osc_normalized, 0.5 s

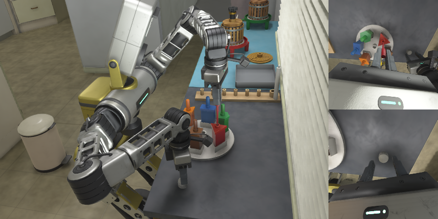R 323 -214 50, 1 0 -100, 47 -88 1, 50. L 393 -21 217, 3 0 -100, -4 -100 0, 13. Base. Camera 586 -871 765, -34 76 -55, 93 35 -10

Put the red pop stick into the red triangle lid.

[0.000, 0.000, 0.000, 0.000, 0.000, 0.000, 0.09, 0.000, 0.003, -0.160, -0.007, -0.012, 0.000, 0.84, 0.000, 0.000, 0.000]
